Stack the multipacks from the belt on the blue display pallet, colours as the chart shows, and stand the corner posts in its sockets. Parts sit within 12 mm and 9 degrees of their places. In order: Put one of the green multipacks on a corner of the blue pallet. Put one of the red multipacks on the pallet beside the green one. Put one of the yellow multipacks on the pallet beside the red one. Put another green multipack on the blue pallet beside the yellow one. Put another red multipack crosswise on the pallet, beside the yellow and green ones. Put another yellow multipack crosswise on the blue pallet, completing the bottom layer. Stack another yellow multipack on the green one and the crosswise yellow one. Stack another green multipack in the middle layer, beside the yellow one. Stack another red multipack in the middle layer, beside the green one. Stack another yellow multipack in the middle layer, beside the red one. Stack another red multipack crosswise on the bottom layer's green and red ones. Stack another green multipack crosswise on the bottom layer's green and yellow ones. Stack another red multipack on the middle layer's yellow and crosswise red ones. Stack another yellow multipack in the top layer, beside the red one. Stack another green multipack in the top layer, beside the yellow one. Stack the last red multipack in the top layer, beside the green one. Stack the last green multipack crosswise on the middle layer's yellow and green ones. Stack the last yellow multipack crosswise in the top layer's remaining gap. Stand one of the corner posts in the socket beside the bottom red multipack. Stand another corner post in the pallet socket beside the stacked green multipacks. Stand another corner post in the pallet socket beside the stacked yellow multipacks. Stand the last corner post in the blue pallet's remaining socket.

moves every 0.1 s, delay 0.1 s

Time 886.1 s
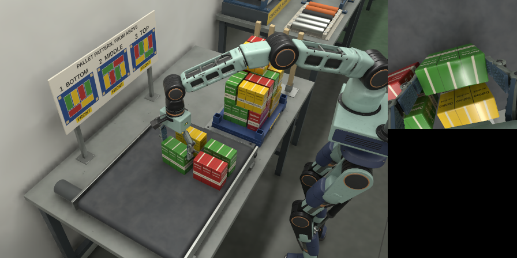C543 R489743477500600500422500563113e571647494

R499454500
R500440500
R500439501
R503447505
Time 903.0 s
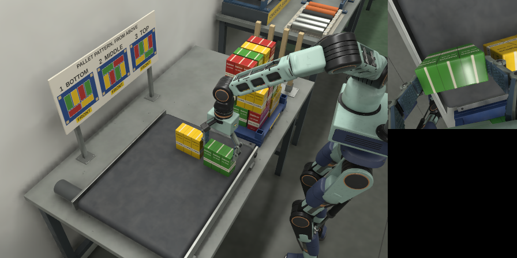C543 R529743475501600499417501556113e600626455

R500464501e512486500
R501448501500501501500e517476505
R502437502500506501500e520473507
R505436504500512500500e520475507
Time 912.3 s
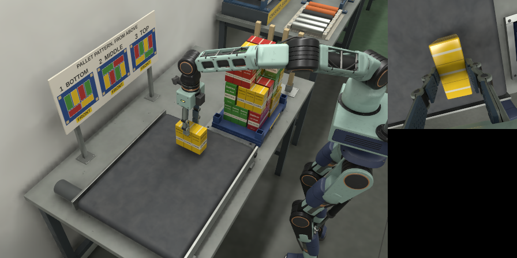C543 R502729497501600500555500584051e582637472

R507435502500515500500
R517440505500519501500
R526442508500521501500e525469495
R536446511500522500500
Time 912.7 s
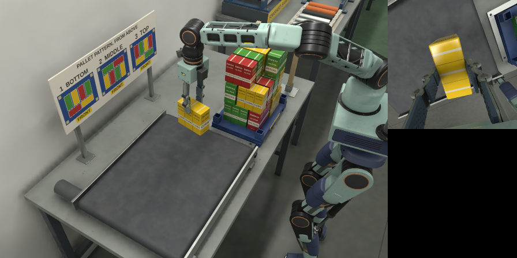C543 R505702498501600500570499572051e588625473

R541453514500522499500
R544459516500522499500
R547462519500522500500e534473495
R549466522500522500500
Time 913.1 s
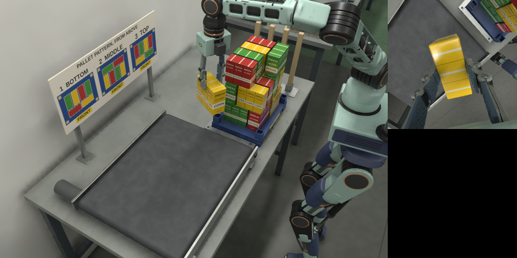C543 R522682504500600500589500545051e602611470

R550469524500522499500
R551471527500523499500
R550474528500522499500e528485500
R550477531500522499500e523490498
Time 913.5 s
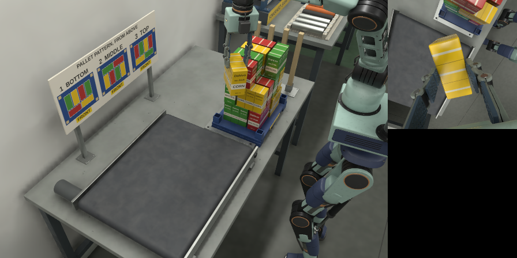C543 R543668514499600500599501512051e619600470

R550481534500523499500
R550487536500523499500
R547496537501522499500
R538512532501520499500
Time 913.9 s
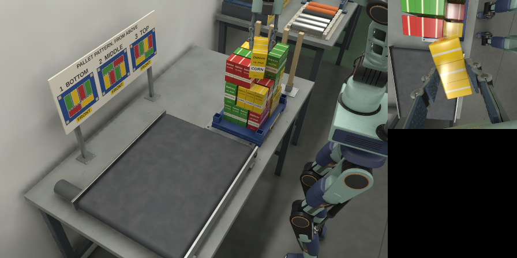C543 R565661529499600499598501478051e628596469

R530528526501519499500
R516544515500514499500
R506553507501509499500
R501545502501504499500
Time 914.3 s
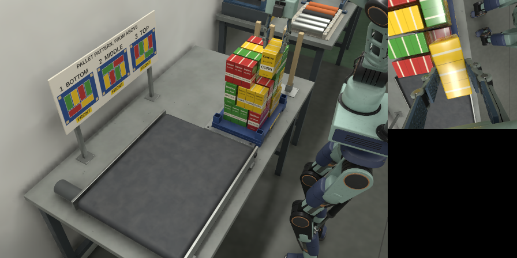C543 R577673540499600499588500453051e626598468

R500529500
R500514500
hold
hold
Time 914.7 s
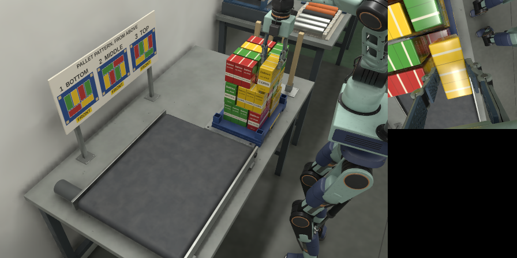C543 R578687540500600500586500450051e622600467

R501498500
R500499501
R499504509
R498508516500501499500
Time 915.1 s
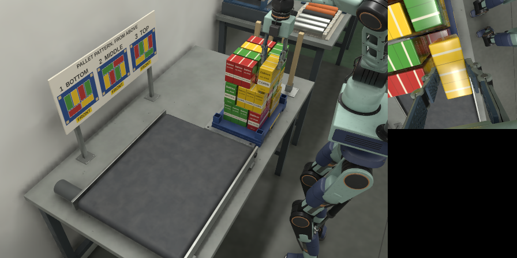C543 R578688540500600500586500450051e622600467

R498510515
R498510509
R500506503
R500504501501500500510
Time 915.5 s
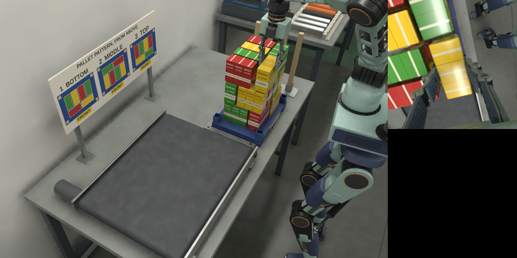C543 R577693546502600499586498449051e617600473

R500502499500500500504
R500499499
R501490500500500500500
R501479500
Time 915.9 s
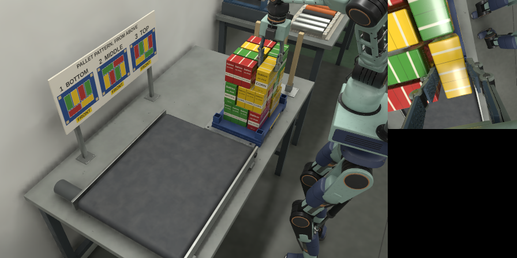C543 R577694546501600500586499449056e617600473

R500470501
R501467505500500500484
R503475521
R506488538
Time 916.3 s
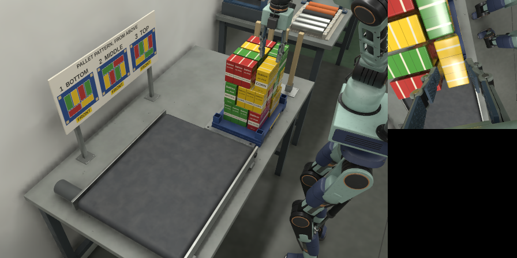C543 R577682547501600500586500449050e620598472

R510496551
R515501555
R519503554
R522505554
